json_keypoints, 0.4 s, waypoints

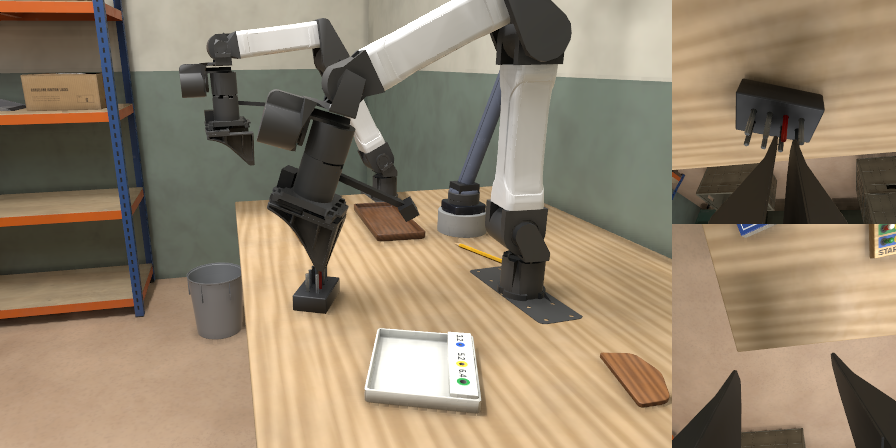R 399 -298 127, -2 -3 -100, 0 100 -3, 75. L 359 255 67, 28 -17 -95, 49 87 -1, 12. Camera 523 940 342, -25 -92 -30, -96 26 -1
{"right": {"points": [401.4, -293.5, 247.1, 399.1, -345.0, 128.8, 399.1, -250.0, 125.6]}, "left": {"points": [325.7, 274.8, 180.1, 366.8, 268.7, 66.4, 351.0, 240.8, 66.7]}}

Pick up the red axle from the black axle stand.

{"right": {"points": [401.4, -293.4, 247.1, 399.1, -344.9, 128.8, 399.1, -250.0, 125.6]}, "left": {"points": [325.2, 273.4, 172.6, 366.6, 267.0, 59.0, 350.8, 239.2, 59.3]}}
